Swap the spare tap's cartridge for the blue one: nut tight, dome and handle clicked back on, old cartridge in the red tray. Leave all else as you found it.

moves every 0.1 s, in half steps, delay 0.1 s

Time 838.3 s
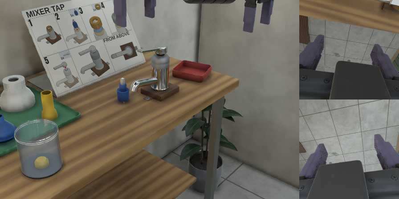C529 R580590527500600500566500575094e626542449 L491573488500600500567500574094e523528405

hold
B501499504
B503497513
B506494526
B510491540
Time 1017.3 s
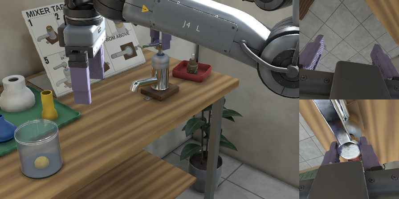C529 R508611539500600500437500578042e577553485 L471584412500600500512500599094e551552374

R500512500
hold
hold
hold
R500506500
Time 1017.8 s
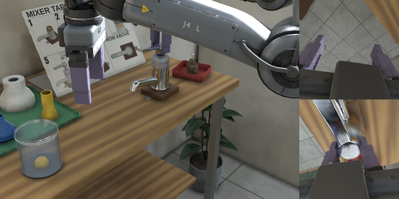C529 R508613539500600500437500578042e578553487 L471584412500600500512500599094e551552374

R500512500
R500516500
R500522500
hold
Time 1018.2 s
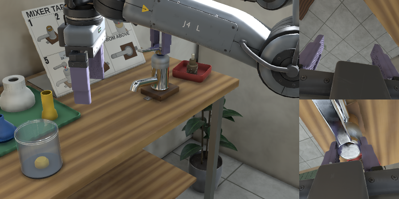C529 R508614539500600500437500577042e579553488 L471584412500600500512500599094e551551374

R500520500
hold
hold
R500514500
R500508500
R500502500
R500496500500500500500
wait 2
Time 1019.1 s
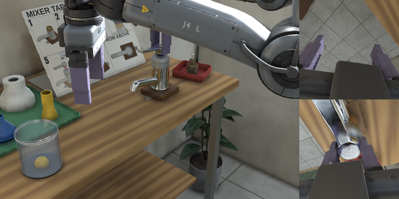C529 R508614539500600500437500578042e578553488 L471584412500600500512500599094e551552374

hold
R500496500500500500517
hold
hold
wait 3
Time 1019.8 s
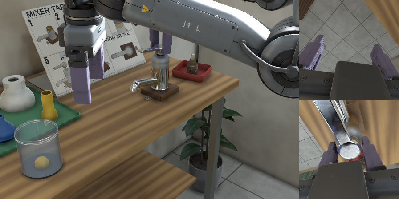C529 R508614539500600500437500577056e578553488 L471584412500600500512500599094e551552374

hold
hold
R498480501
R500460500500500500535
R501452502
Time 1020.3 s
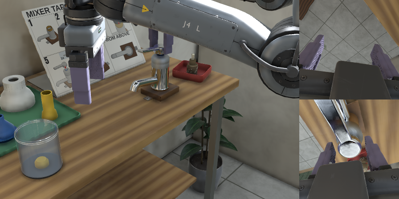C529 R508612539500600500437500577059e577553486 L471584412500600500512500599094e551552374

R508452506e467496472
R529456523
R551466542
R567476554
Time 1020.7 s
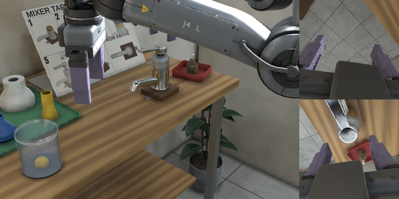C529 R510602541500600500437500577076e571552480 L471584412500600500512500599094e551552374

R571482559
R572488559
R570492557
R556496545
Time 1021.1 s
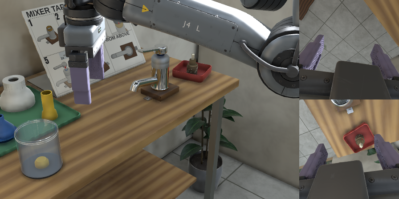C529 R526597554500600500437500577094e566551478 L471584412500600500512500599094e551552374

R537500529
R518502514
hold
R501498502
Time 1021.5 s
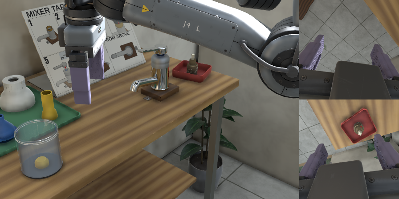C529 R535597561500600500437500578094e565551481 L471584412500600500512500599094e551552374

hold
hold
hold
hold
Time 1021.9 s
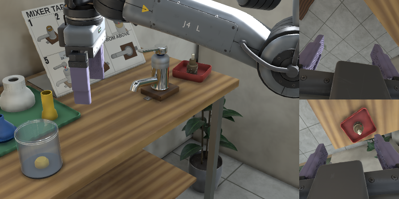C529 R535597561500600500437500578094e565551481 L471584412500600500512500599094e551552374

hold
hold
hold
hold
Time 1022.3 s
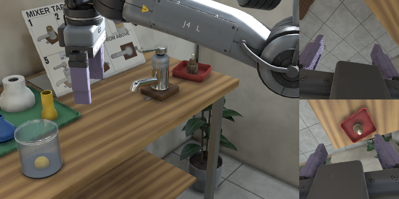C529 R535597561500600500437500578094e565551481 L471584412500600500512500599094e551552374

hold
hold
hold
hold
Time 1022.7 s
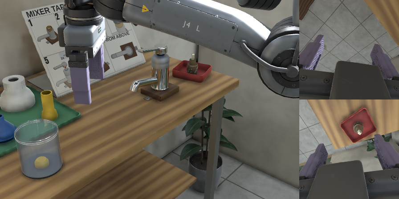C529 R535597561500600500437500578094e565551481 L471584412500600500512500599094e551552374

done
